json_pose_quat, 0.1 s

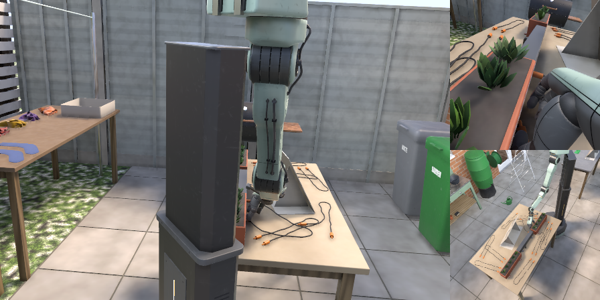R 419 495 18, -31 26 -91, 64 77 0, 27, tips 22 24 129, 22 88 130, 8 52 90, -13 48 80. Base. Camera -527 -732 803, 52 80 -30, 84 -53 5
{"arm": {"position": [0.419, 0.495, 0.018], "rotation": [0.194, -0.334, -0.920, -0.069], "gripper": 0.027, "thumb": [0.022, 0.024, 0.129], "index": [0.022, 0.088, 0.130], "middle": [0.008, 0.052, 0.090], "ring": [-0.013, 0.048, 0.080]}, "base": [0.000, 0.000, 0.000]}

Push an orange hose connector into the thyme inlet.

{"arm": {"position": [0.420, 0.495, 0.009], "rotation": [0.193, -0.337, -0.919, -0.071], "gripper": 0.028, "ring": [-0.013, 0.049, 0.080]}}
